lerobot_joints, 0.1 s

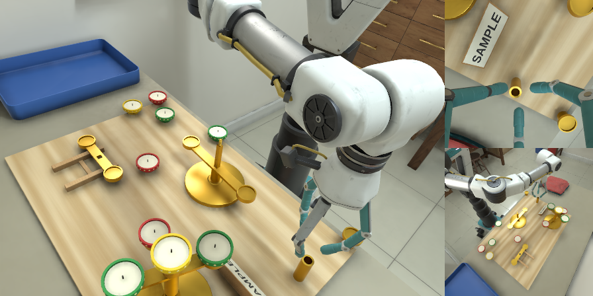R joints 84 -9 -87 56 -99 90 77, 524 227 109, 0 -1 -100, -98 20 0, 36, tips 0 -24 199, 21 13 200, -21 12 199. Torso joints 353. Base. Camera 876 246 572, -63 -39 -67, -61 79 11
{"j1.pos": 84.3, "j2.pos": -9.2, "j3.pos": -87.0, "j4.pos": 56.1, "j5.pos": -99.1, "j6.pos": 89.5, "j7.pos": 76.9, "grip.pos": 21, "thumb_x.pos": 0.0, "thumb_y.pos": -24.5, "thumb_z.pos": 199.5, "index_x.pos": 21.1, "index_y.pos": 12.7, "index_z.pos": 199.8, "middle_x.pos": -21.2, "middle_y.pos": 12.3, "middle_z.pos": 199.2, "t1.pos": 352.8, "forward.pos": 0.0, "left.pos": 0.0, "turn_left.pos": 0.0}

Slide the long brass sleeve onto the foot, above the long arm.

{"j1.pos": 83.2, "j2.pos": -10.8, "j3.pos": -87.6, "j4.pos": 53.5, "j5.pos": -100.0, "j6.pos": 87.7, "j7.pos": 76.0, "grip.pos": 21, "thumb_x.pos": 0.0, "thumb_y.pos": -25.1, "thumb_z.pos": 199.5, "index_x.pos": 21.0, "index_y.pos": 12.6, "index_z.pos": 199.3, "middle_x.pos": -20.7, "middle_y.pos": 12.6, "middle_z.pos": 199.5, "t1.pos": 352.8, "forward.pos": 0.0, "left.pos": -0.1, "turn_left.pos": 0.0}
